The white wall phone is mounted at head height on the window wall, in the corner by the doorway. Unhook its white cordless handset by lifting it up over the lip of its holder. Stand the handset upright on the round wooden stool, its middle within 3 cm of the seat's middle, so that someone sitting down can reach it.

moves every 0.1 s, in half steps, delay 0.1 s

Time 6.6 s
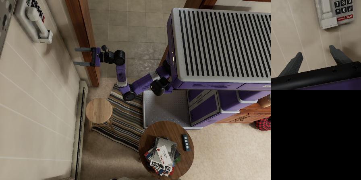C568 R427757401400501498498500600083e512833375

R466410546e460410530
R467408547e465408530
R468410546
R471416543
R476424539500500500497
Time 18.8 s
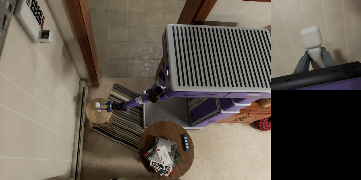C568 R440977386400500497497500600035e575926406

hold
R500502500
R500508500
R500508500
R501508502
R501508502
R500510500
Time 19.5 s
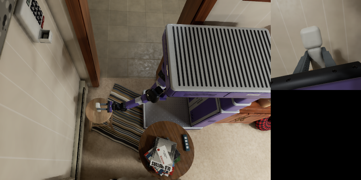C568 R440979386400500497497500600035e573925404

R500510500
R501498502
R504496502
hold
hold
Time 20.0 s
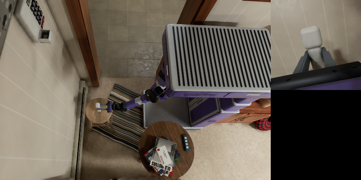C568 R440979386400500497497500600035e572925404

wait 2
R500498500500500500540
R501498502500500500540
R501498502500500500540
R500498500500500500534
R500498500
hold
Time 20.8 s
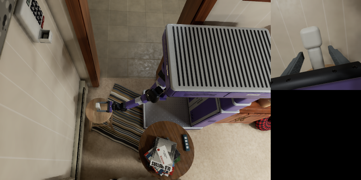C568 R440979386400500497497500600075e572925404

hold
hold
R506498500500500500504
R517496501
R534496502500500500506
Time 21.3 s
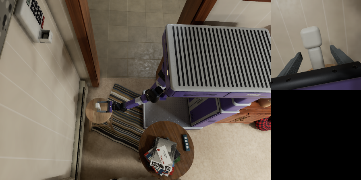C568 R440979386400500497497500600086e573925404

R554496501
R571492502500500500509
R582486503
R586480502500500503506e568500566
R579476503e563496554
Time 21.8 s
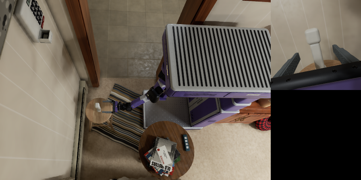C568 R454978386400501497497500600101e587927417

R566474503500500500503
R547476502
R528480502
R513488499
hold
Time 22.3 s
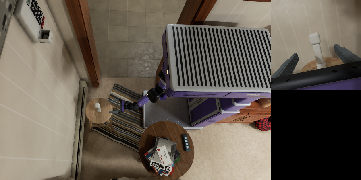C568 R472973387400501497497500600110e600926429

R500498500
hold
hold
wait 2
R497498500
hold
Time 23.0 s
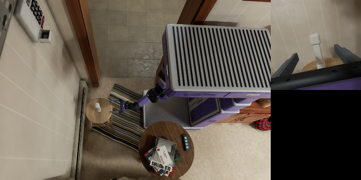C568 R473972387400500497497500600110e601926429

hold
hold
hold
hold
hold
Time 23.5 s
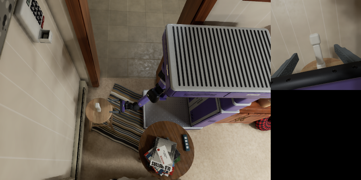C568 R472972386400500497497500600110e600926429

hold
hold
hold
hold
hold
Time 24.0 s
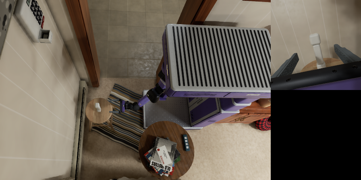C568 R472972386400500497497500600110e600926429

done
